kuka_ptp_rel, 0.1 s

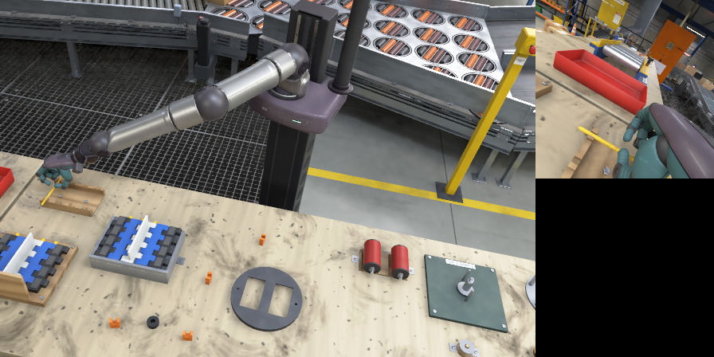R joints 16 92 -55 47 53 11 27, 667 -499 39, 26 -18 -95, 30 -92 26, 3, tips 17 33 106, 18 59 108, 6 43 74, -10 41 66, -21 39 60. Torso joints 818. Base. Camera 1389 470 1163, -68 -25 -68, -44 89 11

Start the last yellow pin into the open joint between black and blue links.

PTP_REL {A1 0.05, A2 0.45, A3 -0.28, A4 -0.37, A5 -0.02, A6 0.01, A7 0.47}
GRIP(0.0)
SET_thumb({thumb_x 0.0, thumb_y 1.9, thumb_z 0.1})
SET_index({index_x -0.5, index_y -1.0, index_z 0.8})
